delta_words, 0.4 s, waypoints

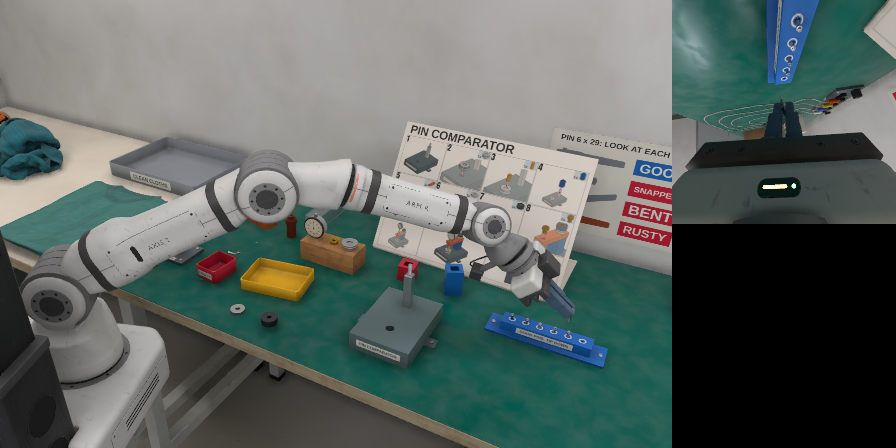R 411 644 845, 70 70 -13, 33 -15 93, 5. Camera 746, 0 49 87, 100 0 0

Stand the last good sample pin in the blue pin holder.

R right 34 down 32 away 4 tipaway 1 cw 2 tipright 4 close 5
